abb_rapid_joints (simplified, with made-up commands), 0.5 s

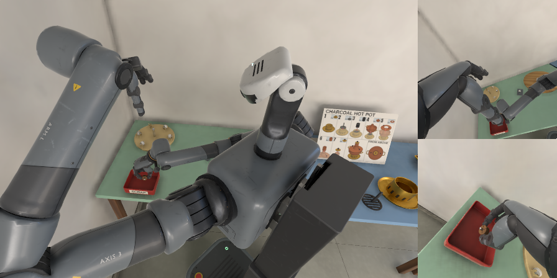R joints 40 11 -61 81 23 -58 28, 550 135 824, -1 -2 -100, 73 68 -2, 10, tips 17 28 123, 25 63 125, 6 45 63, -14 43 56. L joints 37 96 26 129 131 -76 32, 362 150 1380, 0 -33 -94, -77 61 -21, 96, tips 17 13 122, 29 -106 123, 6 -107 125, -18 -107 121. Torso joints 694. Base. Camera -102 363 1678, 51 -52 -68, -68 -73 5
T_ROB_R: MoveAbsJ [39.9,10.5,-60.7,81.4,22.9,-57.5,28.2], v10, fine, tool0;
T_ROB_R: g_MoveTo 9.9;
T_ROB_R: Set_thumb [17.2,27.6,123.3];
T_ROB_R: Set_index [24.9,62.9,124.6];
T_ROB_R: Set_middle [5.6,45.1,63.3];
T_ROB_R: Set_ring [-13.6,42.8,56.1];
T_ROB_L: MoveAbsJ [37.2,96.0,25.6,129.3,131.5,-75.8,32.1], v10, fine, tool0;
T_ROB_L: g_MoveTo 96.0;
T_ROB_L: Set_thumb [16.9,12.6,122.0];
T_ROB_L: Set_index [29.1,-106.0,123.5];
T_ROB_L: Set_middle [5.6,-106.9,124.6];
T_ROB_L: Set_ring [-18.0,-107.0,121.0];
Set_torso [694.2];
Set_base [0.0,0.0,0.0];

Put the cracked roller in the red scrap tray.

T_ROB_R: MoveAbsJ [39.0,8.1,-62.6,73.6,21.6,-50.7,28.0], v100, fine, tool0;
T_ROB_R: g_MoveTo 0.0;
T_ROB_R: Set_thumb [17.8,34.8,121.7];
T_ROB_R: Set_index [24.5,56.6,122.8];
T_ROB_R: Set_middle [5.6,45.1,63.2];
T_ROB_R: Set_ring [-13.4,42.4,56.4];
T_ROB_L: Set_thumb [16.8,12.6,122.0];
